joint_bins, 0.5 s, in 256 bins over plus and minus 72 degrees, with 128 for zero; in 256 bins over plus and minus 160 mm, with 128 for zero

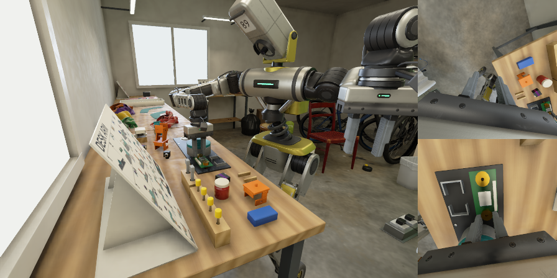R joints 70 41 -81 120 -105 93 -2, 357 -125 43, 0 1 -100, 98 -18 0, 24. L joints 143 86 -125 117 -78 105 63, 329 391 209, 0 0 -100, 53 -85 0, 38. Torso joints 382. Base. Camera 796 470 352, -60 -73 -32, -77 64 -1

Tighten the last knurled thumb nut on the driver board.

123 126 134 129 125 132 205 88 128 128 128 128 128 128 128 88 128 128 128 128
